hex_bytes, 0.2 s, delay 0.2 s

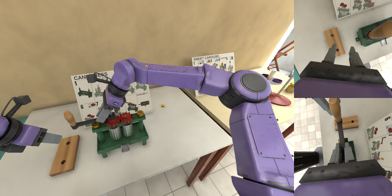R -178 326 310, -56 81 -20, -34 0 94, 16. L -340 357 237, 9 89 45, 98 0 -19, 42. Base. Camera 539, 0 60 80, 100 0 0

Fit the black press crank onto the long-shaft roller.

7FD8008047FF7F77FFAC88008008008008008008DA800800800
